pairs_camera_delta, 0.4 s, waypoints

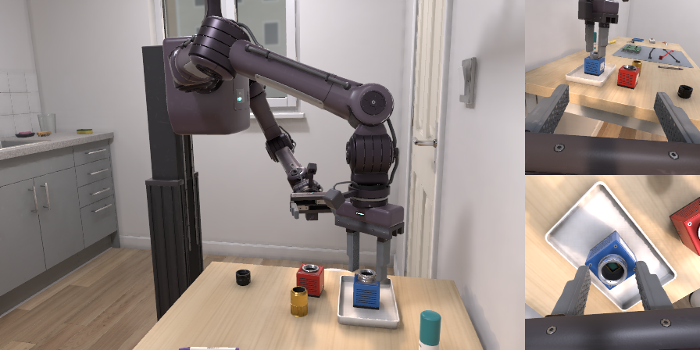R 187 166 738, 3 98 20, -66 -13 74, 47. L 134 95 1028, 2 20 -98, -100 3 -1, 90. Camera 1187, -3 -98 -20

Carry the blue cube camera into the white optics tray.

R: position x=-11 y=-55 z=-2 rotation rx=-3.7 ry=+0.8 rz=-3.6 grip=+40 | L: position x=+0 y=+0 z=+0 rotation rx=-0.1 ry=+0.0 rz=+0.0
